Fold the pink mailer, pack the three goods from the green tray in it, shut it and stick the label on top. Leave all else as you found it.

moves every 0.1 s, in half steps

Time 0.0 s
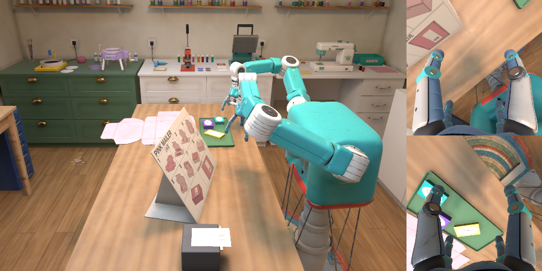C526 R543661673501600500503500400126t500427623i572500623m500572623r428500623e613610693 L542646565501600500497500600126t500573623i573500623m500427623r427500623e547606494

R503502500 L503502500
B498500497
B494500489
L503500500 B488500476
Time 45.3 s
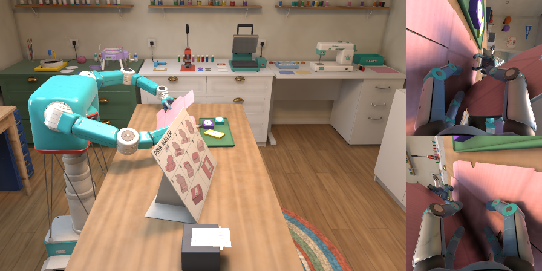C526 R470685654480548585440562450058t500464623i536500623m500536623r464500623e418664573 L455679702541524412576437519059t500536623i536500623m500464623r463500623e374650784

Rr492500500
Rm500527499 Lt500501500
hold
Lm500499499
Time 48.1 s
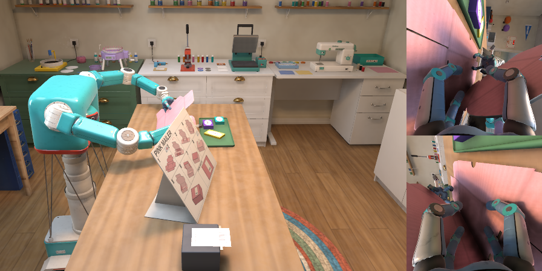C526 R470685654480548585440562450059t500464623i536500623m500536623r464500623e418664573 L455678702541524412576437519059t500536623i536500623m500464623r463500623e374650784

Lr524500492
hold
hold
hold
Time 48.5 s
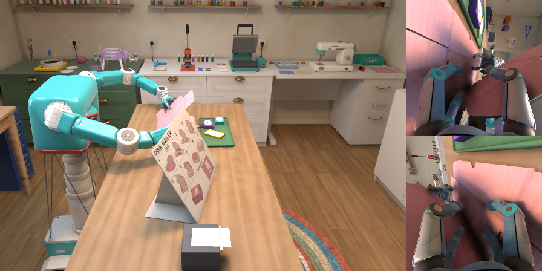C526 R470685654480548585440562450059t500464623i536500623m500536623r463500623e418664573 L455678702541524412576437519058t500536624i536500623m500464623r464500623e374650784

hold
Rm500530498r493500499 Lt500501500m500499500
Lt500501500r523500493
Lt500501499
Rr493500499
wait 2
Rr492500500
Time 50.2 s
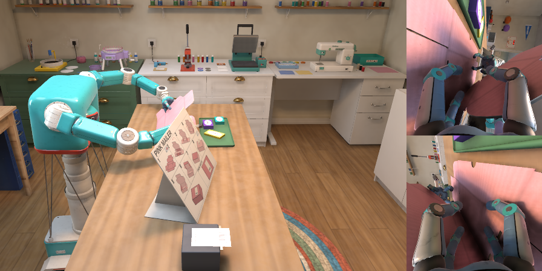C526 R470685654480548585440562450059t500464623i536500623m500536623r464500623e418664573 L455678702541524412576437519059t500536623i536500623m500463623r464500623e374650784

Lt500500501
hold
hold
Lr522500494
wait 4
Lt500500499m500500499
hold
hold
Ri515500501m500532498
hold
Lt500501500m500500501
hold
hold
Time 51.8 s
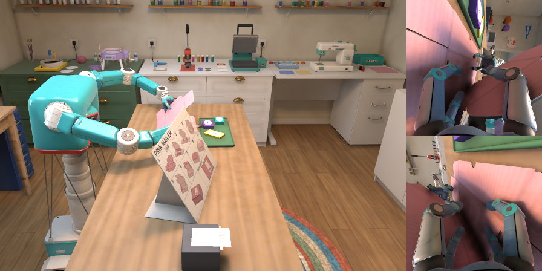C526 R470685654480548585440562450059t500464623i537500623m500536623r464500623e418664573 L455678702541524412576437519060t500537623i536500623m500464623r464500623e374650784

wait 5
Lt500499500
Lt500499501r522500495
hold
hold
L507510501504500498500
L498496499502506481500
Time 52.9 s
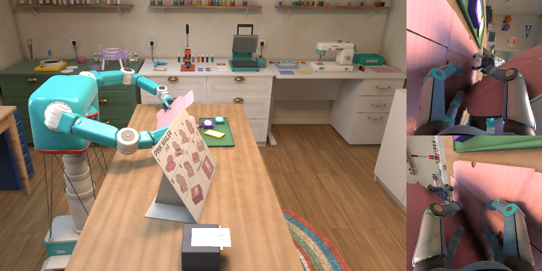C526 R470685654480548585440562450059t500464623i537500623m500536623r463500623e418664573 L455678702541524412574435517059t500536624i536500623m500464623r465500623e374650784

L489480494500512462500
Ri514500500m500532498 L482470494499514453500r518500495
Rr501500500 L477466494498514450500r511500496
Ri513500500r505500500 L475464493500516452500r506500497
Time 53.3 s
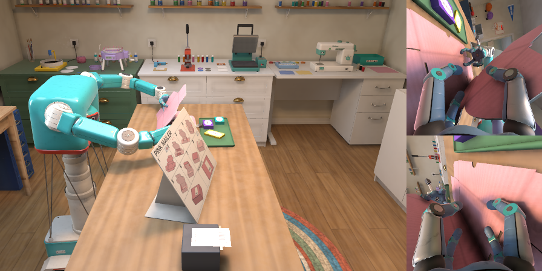C526 R470685654480548585440562451060t500464623i538500623m500537624r458500623e418664573 L450671701537509407550414512059t500536624i536500623m500464623r477500621e369658785

Rr506500500 L474464495502518453500t500501499r503500498
Ri512500500 L472466493503518454500r499500499e490512503
Rm500530497 L469468494502516456500r497500500e489508504
Ri511500500 L465472496503516457500r494500501
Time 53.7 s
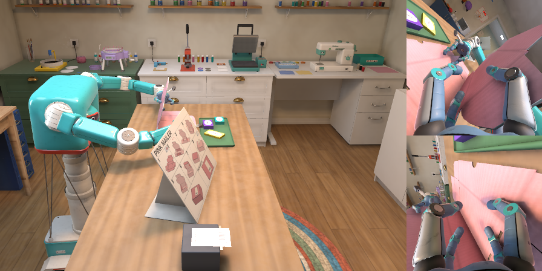C526 R470685654479548585440562450060t500464623i538500623m500537624r463500623e418664573 L443664700527500404523403506060t500537623i536500623m500464623r475500620e367662786

L462476496508516458500r493500501
Ri510500501 L461480497508516461500r493500502
Rm500529498 L459482503508516461500r493500502
L460488522509514463500r494500502
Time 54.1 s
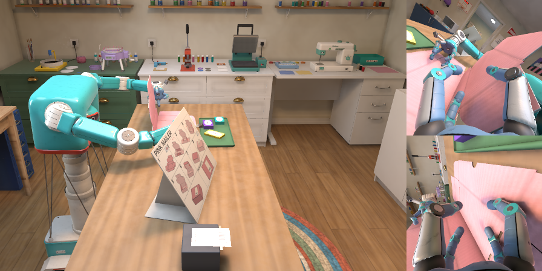C526 R470685654480548585440562451060t500464623i538500623m500537623r463500623e418664573 L432658700514499401489401499060t500537623i536500623m500464623r467500623e363663788

Ri509500501 L462494541508512468500
L469500559505510478500
Ri508500501m500528498 L479502572503506487500
L486502578501504493500
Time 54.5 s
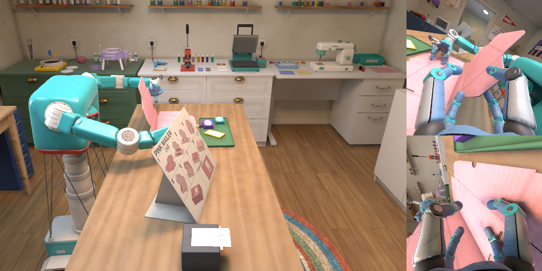C526 R470685654480548585440563451060t500464623i538500623m500537623r463500623e418664573 L425657714508501400473404497060t500537623i536500623m500464623r464500623e355662792

L493502576e470482515
Ri507500501 L498504547
Rm500527498
L504504498
Ri506500501m500527499
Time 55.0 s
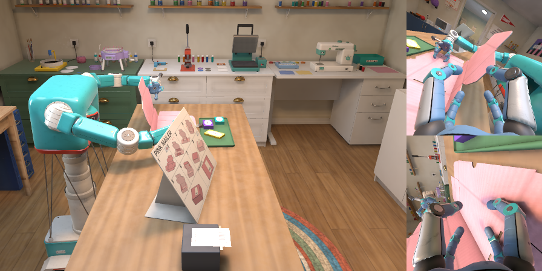C526 R470685654480548585439563451060t500464623i538500623m500537623r463500623e418664573 L424656723508500400473404498060t500537623i536500623m500464623r464500623e351660794

hold
Rm500526499
Ri505500501
L505504497
hold
Ri504500501m500525499
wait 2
R500530497 L515506484500504503500
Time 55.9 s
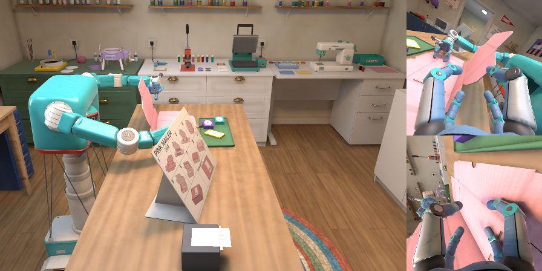C526 R470685654480548585439562451060t500464623i538500624m500538623r463500623e418664573 L424657722507500400473404498060t500537623i536500623m500464623r464500623e351660794

R500532497i503500501m500524499 L523508467499508507500
L520508455
L513506452
L508504451
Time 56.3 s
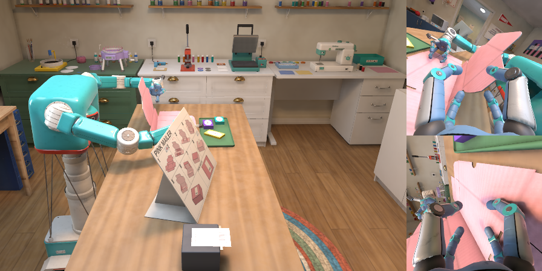C526 R470685654480548585439562451060t500464623i537500624m500537623r463500623e418664573 L427657714504500400475403499060t500537623i536500623m500464623r464500623e358662791

Ri503500500m500523499 L511504450500500503500
Ri502500500 L528508448497496513500
Rm500523500 L547510450496490528500
Rm500523500 L561518459495484539500
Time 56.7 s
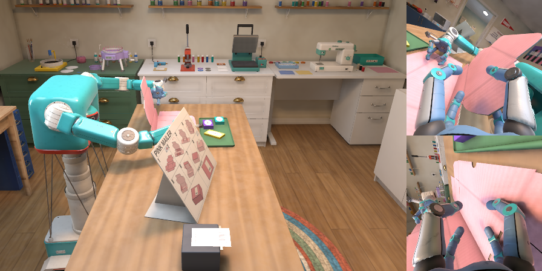C526 R470685654480548585439562451060t500464623i537500623m500537623r463500623e418664574 L432658703507499400485401500060t500537623i536500623m500464623r464500623e364664787

L566524471494482546500
L562532486495480552500e523490490
Ri502500500m500522500 L557538496496478553500e515482497
L552542505496476553500
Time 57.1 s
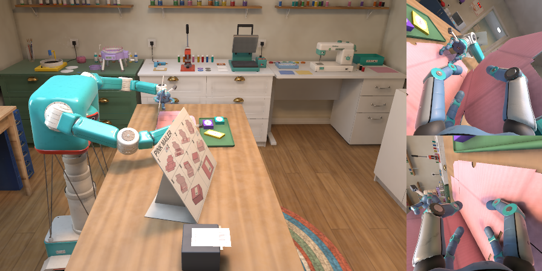C526 R470685654479548585439562450060t500464623i537500623m500537623r463500623e418664574 L445664700522501402522403504060t500537623i536500623m500464623r463500624e370663784

L551544507498478554500r501500499
L545548508499478556500
Ri502500500m500522500 L538548507502480552500
L526538505503486538500
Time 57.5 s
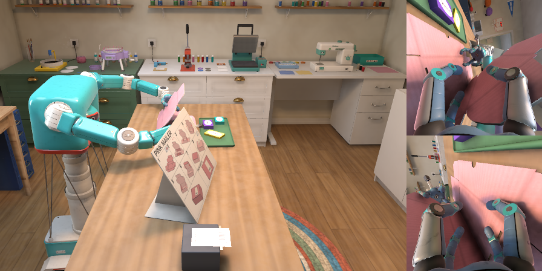C526 R470685654479548585439562450060t500464623i537500623m500537623r463500623e418664574 L454673701535511407558419512060t500537623i536500623m500464623r462500623e372659783

L518526504505490527500r502500500
L513522503504492521500r503500500
Ri501500500 L513520500504494518500
Rm500521500 L513520500504494518500r504500500
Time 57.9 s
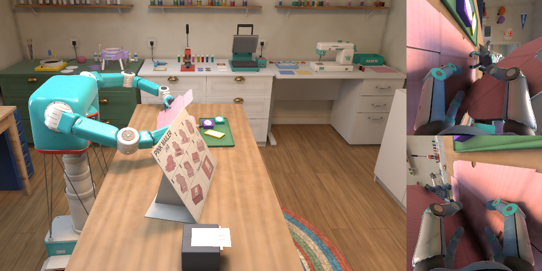C526 R470685654479548585439562450060t500464623i537500623m500537623r463500623e418664574 L456677702538520409570430514060t500537623i536500623m500464623r461500623e374655783

L513518500504494518500t500499501r505500500
L510514500504496511500
Lr509500499
hold
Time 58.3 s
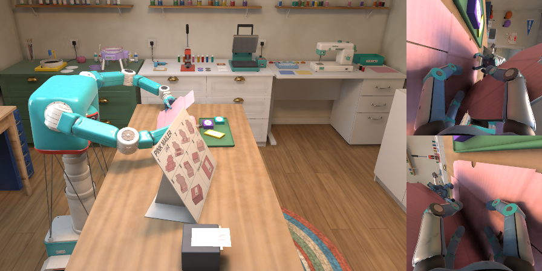C526 R470685654479548585439562450059t500464623i536500623m500537623r466500623e418664574 L457679703538524411575436514059t500536624i536500623m500464623r458500623e375652783

Ri502500501 Lr512500499
Rr497500501 Lr513500499
Lt500501499r514500498
Rr496500500 Lr514500498
Rr496500500 Lr515500498
Rm500520501 Lr516500498
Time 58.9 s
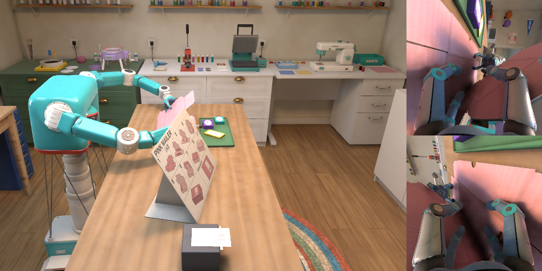C526 R470685654479548585439562451059t500464623i536500623m500537623r466500623e418664574 L457679703538524411575436514060t500537623i536500623m500464623r459500623e375652783

Rr495500500
Lr517500498
Ri502500500 Lr517500497
Rr494500499 Lr518500497
hold
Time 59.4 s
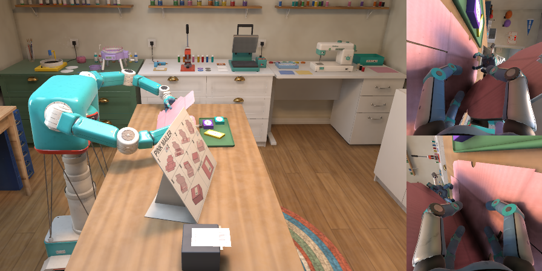C526 R470685654479548585439562450059t500464623i536500623m500536624r465500624e418664574 L457679702538524411575435514060t500537623i536500623m500464623r460500623e375652783

Rr493500499 Lr519500497
Rm500520500 Lr519500496
R500530497r492500500 Lr520500496
Ri503500500
Rr492500500 Lr521500496
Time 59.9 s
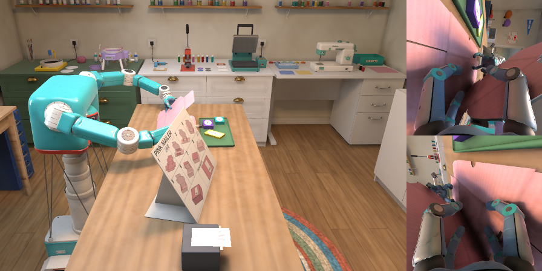C526 R470685654479548585439562450059t500464623i536500623m500536624r465500623e418664574 L457678702538524410575435514060t500537623i536500623m500464623r461500623e375652783

Rr492500500
Rr492500500 Lr521500495
Lr522500495
Rr492500500
Ri504500500
Rr492500499 Lr522500494
Rr492500499 Lr523500494
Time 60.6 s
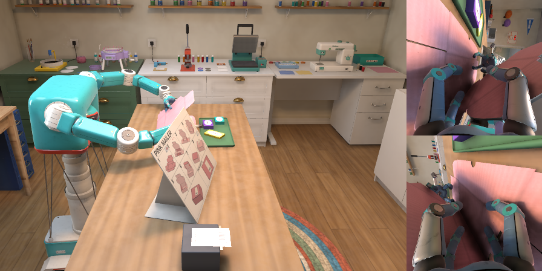C526 R470685654479548585439562450059t500464623i536500623m500536623r464500623e418664574 L457678702537524410575435514060t500537623i536500623m500464623r461500623e375652783

hold
Lt500499500m500499499r523500494
Lt500499501
Ri505500501 Lr524500494
Rr491500500
hold
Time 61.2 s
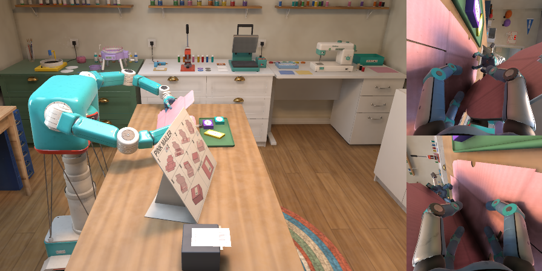C526 R470685654479548585439562450059t500464623i536500623m500536623r463500623e418664574 L457678702537524410575435514060t500536624i536500623m500463622r462500623e375652783

Lm500500501r524500494
Rr492500499
Lr525500494
Lr525500493
Ri505500501m500520499 Lt500500499m500501500
hold
Lr525500493
R500530497 Lt500501500
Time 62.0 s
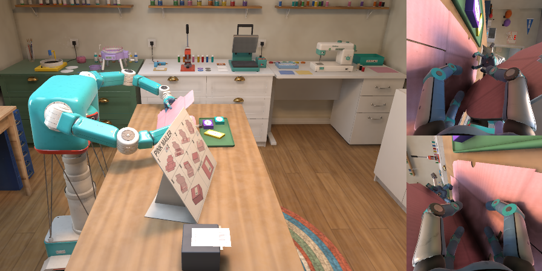C526 R470685654480548585439562451059t500464623i536500623m500536623r463500623e418664574 L457678702537524410575435514060t500537623i536500623m500464623r463500623e375652783

Ri506500501
hold
Rm500520500 Lr526500493
hold
hold
hold
Rr493500500 Lr526500492
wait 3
Ri507500501m500520501
hold
Lr526500492
hold
hold
Ri507500500
hold
Lt500500501
Rr494500499
Lt500499500
hold
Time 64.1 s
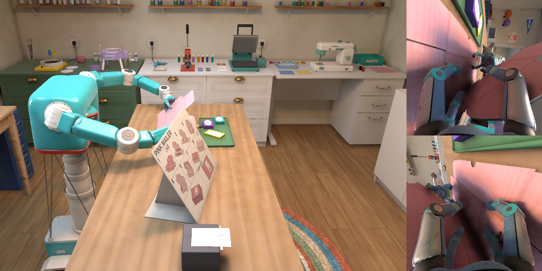C526 R470685654479548585439562450059t500464623i536500623m500536623r464500623e418664574 L457678702537524410575435514059t500536623i536500623m500464623r463500623e375652783

Ri508500501
Lr527500492
Rr492500500
hold
hold
hold
Lt500501500
hold
Lr526500492
Lm500500499
hold
hold
hold
Ri509500501
hold
Rr492500500 Lm500500501
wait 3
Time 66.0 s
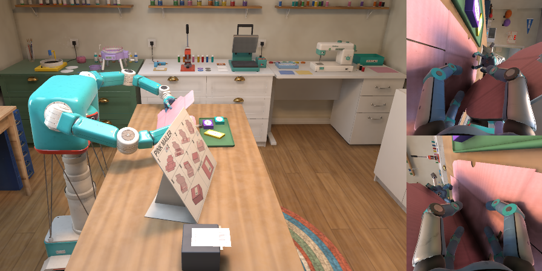C526 R470685654479548585439562450059t500464623i536500623m500536623r463500624e418664574 L457678702537524410575435514060t500537623i536500623m500464623r464500623e375652783

Rr493500499 Lt500499500
Lm500499500
Rm500520500
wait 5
Ri510500501
Lt500501500
hold
hold
hold
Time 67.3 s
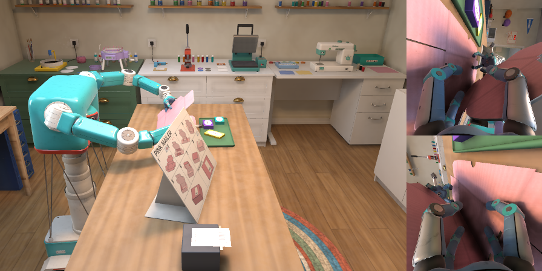C526 R470685654479548585439562450059t500464623i536500623m500536623r464500623e418664574 L457678702537524410575435514060t500537623i536500623m500463623r464500623e375652783

Lm500501500
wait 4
Lt500499500
Rr491500499 Lr525500492
Lm500499500
hold
hold
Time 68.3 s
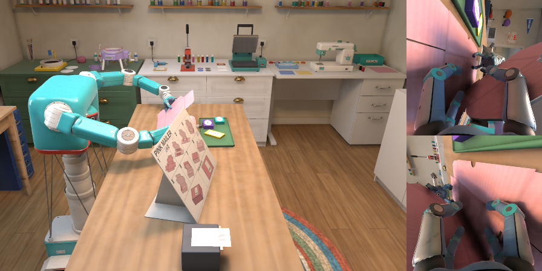C526 R470685654479548585439562450059t500464623i536500623m500536623r464500623e418664574 L457678702537524410575435514059t500536623i536500623m500464623r463500623e375652783

Rr491500500
Ri511500501
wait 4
Lt500501500
Lt500501499
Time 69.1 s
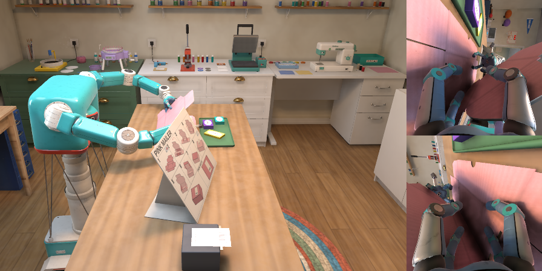C526 R470685654479548585439562450059t500464623i536500623m500536623r463500623e418664574 L457678702537524410575435514060t500536623i536500623m500463623r464500623e375652783

Lm500500499
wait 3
Rr493500499 Lt500500501
Lm500500501
Lt500499501
hold
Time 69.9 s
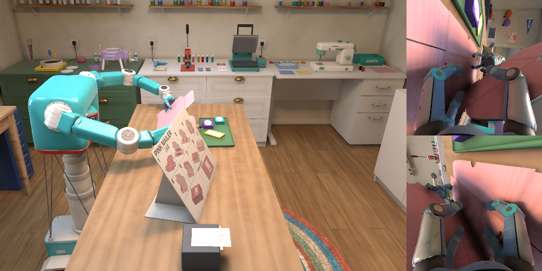C526 R470685654479548585439562450059t500464623i536500623m500536623r464500623e418664574 L457678702537524410575435514060t500537623i536500623m500464623r464500623e375652783

Ri512500500
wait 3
Ri512500501 Lm500499500
hold
Rr491500500
hold
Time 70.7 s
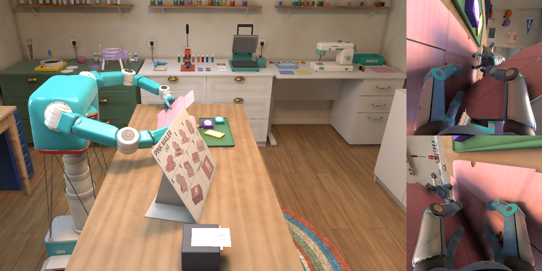C526 R470685654479548585439562450059t500464623i536500623m500536623r464500623e418664574 L457678702537524410575435514060t500536623i536500623m500463623r464500623e375652783

hold
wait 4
Rr493500499 Lt500500499m500500499
hold
Lm500501500
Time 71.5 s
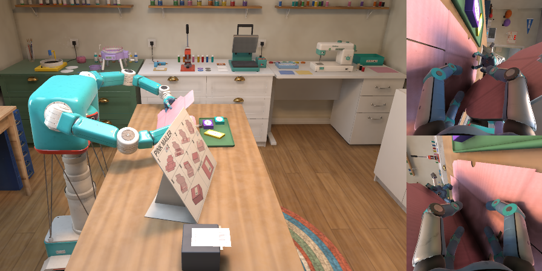C526 R470685654479548585439562450059t500464623i536500623m500536623r464500623e418664574 L457678702537524410575435514059t500536623i536500623m500464623r464500623e375652783

Lt500501500
Rr492500500 Lr524500492
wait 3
Ri513500501 Lm500499500
Lt500500501
Lr524500493
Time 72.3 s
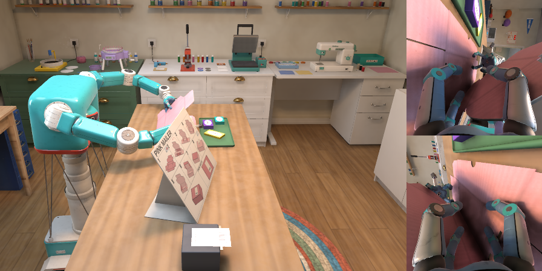C526 R470685654479548585439562450059t500464623i536500623m500536623r463500623e418664574 L457678702537524410575435514060t500537623i536500623m500464623r464500623e375652783

Rr493500499
hold
Rr494500499 Lt500499500
hold
Rr493500500
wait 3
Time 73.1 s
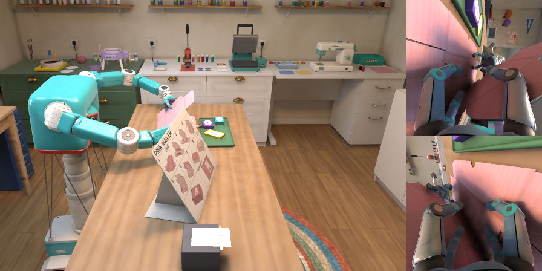C526 R470685654479548585439562450059t500464623i536500623m500536623r464500623e418664574 L457678702537524410575435514060t500536624i536500623m500464623r464500623e375652783

hold
Lt500500499
hold
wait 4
Rr492500499
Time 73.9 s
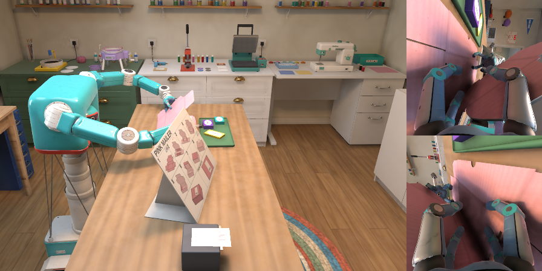C526 R470685654479548585439562450059t500464623i536500623m500536623r464500623e418664574 L457678702537524410575435514060t500536623i536500623m500464623r464500623e375652783

Lr523500494
Lt500500501
Rr492500500
Ri514500501
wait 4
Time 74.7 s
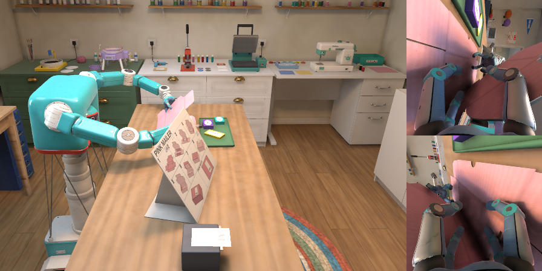C526 R470685654479548585439562450059t500464623i536500623m500536623r463500623e418664574 L457678702537524410575435514060t500536624i536500623m500464623r463500623e375652783

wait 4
Rr493500499 Lt500500499
hold
hold
Lm500500501
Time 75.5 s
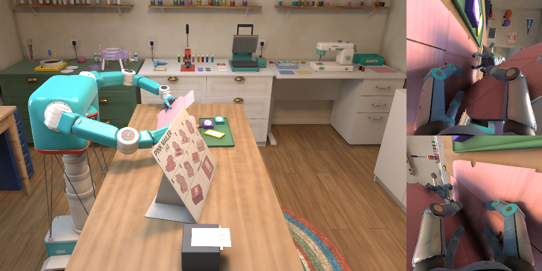C526 R470685654479548585439562450059t500464623i536500623m500536623r464500623e418664574 L457678702537524410575435514060t500536623i536500623m500464623r463500623e375652783

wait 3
Rr491500500
Lm500500499
hold
Lt500500501m500500499
hold
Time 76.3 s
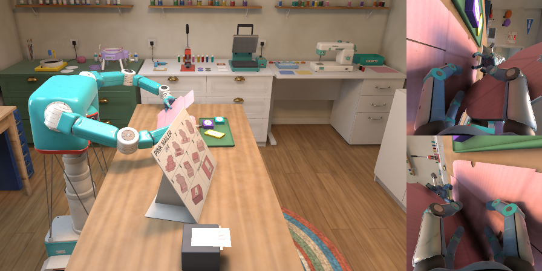C526 R470685654479548585439562450059t500464623i536500623m500536623r463500623e418664574 L457678702537524410575435514059t500536623i536500623m500464623r463500623e375652783

hold
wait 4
Ri515500501
Rr493500499
hold
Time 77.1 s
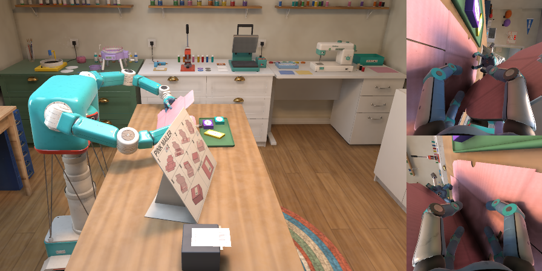C526 R470685654479548585439562450059t500464623i536500623m500536623r464500623e418664574 L457678702537524410575435514059t500536624i536500623m500464623r463500623e375652783

Lt500500499
hold
Lm500499500
hold
Rr491500500
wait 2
Lt500500501
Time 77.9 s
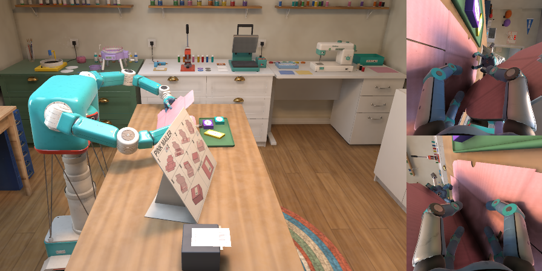C526 R470685654479548585439562450059t500464623i536500623m500536623r463500623e418664574 L457678702537524410575435514060t500536623i536500623m500463623r463500623e375652783

Rr492500499
hold
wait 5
Lm500500501
hold
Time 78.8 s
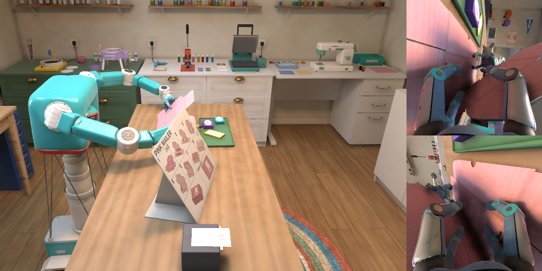C526 R470685654480548585439562450059t500464623i536500623m500536623r464500623e418664574 L457678702537524410575435514060t500536624i536500623m500463624r463500623e375652783

Rm500519501 Lt500500499
hold
hold
Rr491500500
Lm500500499
Ri516500501
hold
hold
Rr492500499
Rm500519500 Lt500500501
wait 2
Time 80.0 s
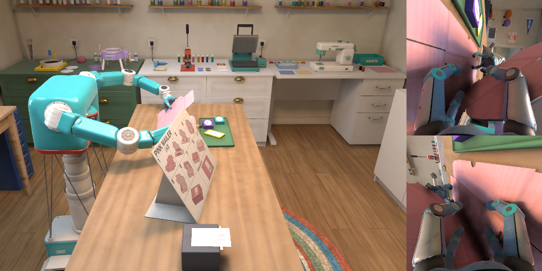C526 R470685654480548585439562450059t500464623i536500623m500536623r464500623e418664574 L457678702537524410575435514060t500537624i536500623m500464623r463500623e375652783

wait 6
Lt500500499
hold
hold
hold
hold
hold
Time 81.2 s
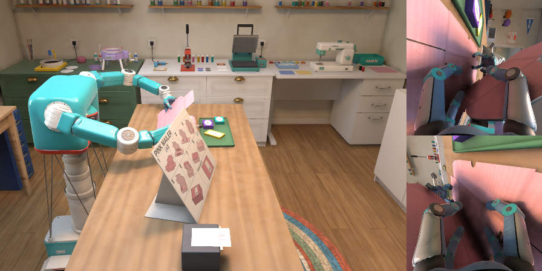C526 R470685654480548585439562450059t500464623i536500623m500536623r464500623e418664574 L457678702537524410575435514060t500536623i536500623m500464623r463500623e375652783

hold
hold
hold
Lt500500501r524500494
hold
hold
hold
Lr524500493
Lm500500501
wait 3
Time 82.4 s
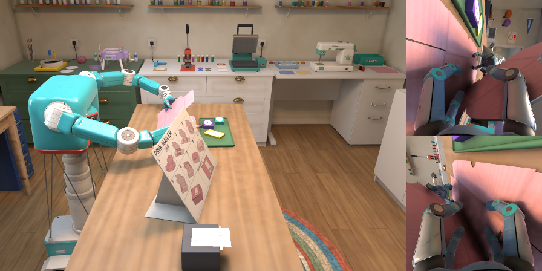C526 R470685654480548585439562450059t500464623i536500623m500536623r464500623e418664574 L457678702537524410575435514060t500537624i536500623m500463624r463500623e375652783

Ri517500501
Lt500500499m500500499
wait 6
Lt500500501
hold
Ri517500500 L509514502501498498500m500499500
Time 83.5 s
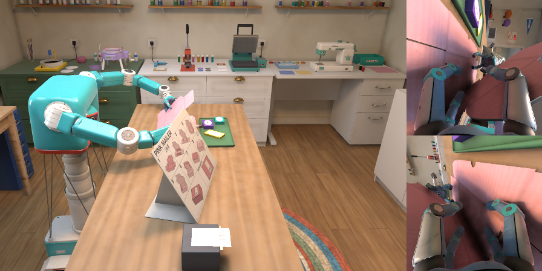C526 R470685654480548585439562450059t500464623i536500623m500536623r464500623e418664574 L457678702537524410575435514060t500537623i536500623m500464623r463500623e375652783

L501500498500504484500
L492486497498512468500
L485476496498514458500
Rr497500500 L481472495496514453500r515500494
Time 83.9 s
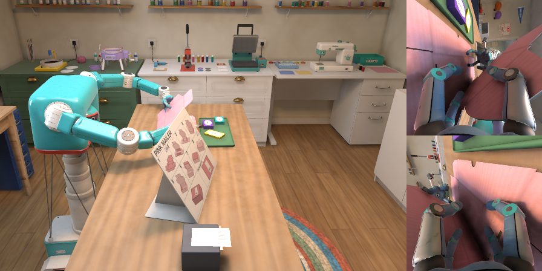C526 R470685654479548585439562450059t500464623i536500623m500536623r457500623e418664573 L455675702535516408565424511060t500537624i536500623m500463623r475500621e373657783

Rr504500501 L478470495496514456500r508500496
Rr507500501 L478470495499516459500t500500499r504500498e489512504
Rr507500500 L477468494501516457500r501500499
L474470495501516457500r497500501
